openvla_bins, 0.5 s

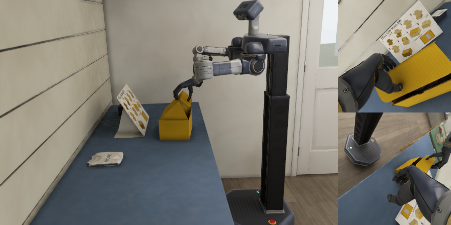R 201 -208 2332, -23 86 46, 25 51 -83, 44, tips 15 18 124, 21 76 126, 4 77 125, -12 77 121, -28 79 109. L 84 -87 2001, -17 94 30, 98 20 -6, 58, tips 15 -12 125, 21 -85 126, 4 -85 125, -12 -82 122, -28 -84 109. Base. Camera 728, -4 -96 -29

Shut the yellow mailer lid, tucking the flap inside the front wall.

128 128 128 128 128 128 116 128 128 128 128 128 128 128 128 128 128 128 128 128 128 128 132 132 129 130 124 140 100 128 122 127 128 133 127 128 133 128 128 130 128 128 133 128 128 128 128
